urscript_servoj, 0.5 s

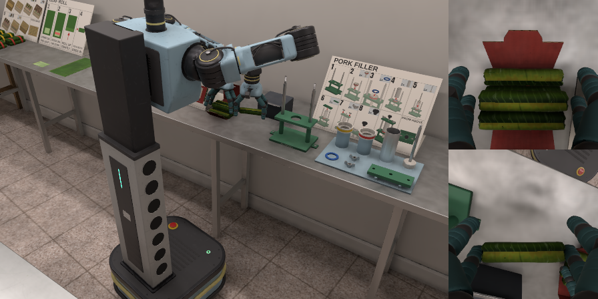R joints 111 42 -127 124 91 -63 -43, 370 -144 876, -1 0 -100, -50 87 0, 93, tips 19 -55 131, 19 55 131, -19 55 131, -19 -55 131. L joints 82 24 -104 93 96 -75 -13, 398 46 825, -24 -4 -97, -17 99 0, 112, tips 19 66 131, 19 -66 131, -19 -66 131, -19 66 131. Torso joints 686. Base. Camera -738 -1045 1639, 61 57 -55, 69 -73 0
servoj([1.9349, 0.7261, -2.2186, 2.1693, 1.5846, -1.0950, -0.7423]) # right
rq_move(42) # right
set_thumb([0.019, -0.055, 0.131]) # right
set_index([0.019, 0.055, 0.131]) # right
set_middle([-0.019, 0.055, 0.131]) # right
set_ring([-0.019, -0.055, 0.131]) # right
servoj([1.4382, 0.4161, -1.8234, 1.6249, 1.6739, -1.3154, -0.2224]) # left
rq_move(0) # left
set_thumb([0.019, 0.066, 0.131]) # left
set_index([0.019, -0.066, 0.131]) # left
set_middle([-0.019, -0.066, 0.131]) # left
set_ring([-0.019, 0.066, 0.131]) # left
set_torso([0.686])
set_base([0.000, 0.000, 0.0000])

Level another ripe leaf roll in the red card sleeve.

servoj([1.8727, 0.5630, -2.1502, 2.0299, 1.7050, -1.1426, -0.6812]) # right
rq_move(43) # right
set_thumb([0.019, -0.054, 0.131]) # right
set_middle([-0.019, 0.052, 0.131]) # right
set_ring([-0.019, -0.052, 0.131]) # right
servoj([1.5062, 0.5024, -1.7763, 1.7531, 1.7242, -1.3863, -0.1834]) # left
rq_move(44) # left
set_thumb([0.019, 0.053, 0.131]) # left
set_index([0.019, -0.054, 0.131]) # left
set_middle([-0.019, -0.053, 0.131]) # left
set_ring([-0.019, 0.053, 0.131]) # left
set_base([0.000, 0.000, -0.0001])
